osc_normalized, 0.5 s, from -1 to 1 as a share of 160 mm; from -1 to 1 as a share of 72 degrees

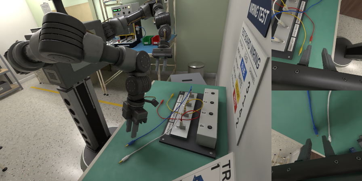R 508 -182 868, -14 -32 -94, 91 -41 0, 30. L 475 202 972, 6 -57 -82, -100 -10 0, 30. Base. Camera 799 -474 1309, -53 67 -52, 83 53 -15

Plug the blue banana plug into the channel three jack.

[-0.012, -0.013, -0.102, -0.084, 0.040, 0.003, 0.62, 0.000, 0.000, 0.000, 0.000, 0.000, 0.000, 0.46, 0.000, 0.000, 0.000]
